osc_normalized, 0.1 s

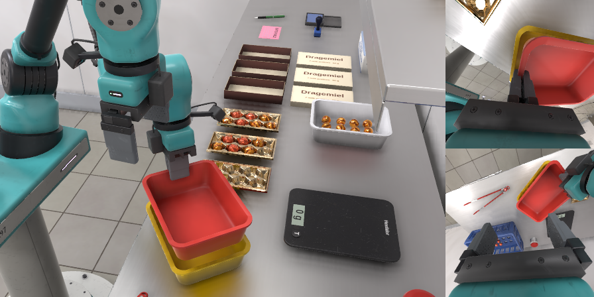R 612 -248 319, 0 0 -100, 0 100 0, 94. L 591 -87 118, 11 -11 -99, 66 -74 16, 2. Camera 879 -713 677, -24 77 -59, 95 30 0

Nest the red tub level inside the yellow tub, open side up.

[0.000, 0.000, 0.000, 0.000, 0.000, 0.000, -1.00, -0.003, 0.005, -0.021, 0.003, 0.002, -0.002, 1.00]
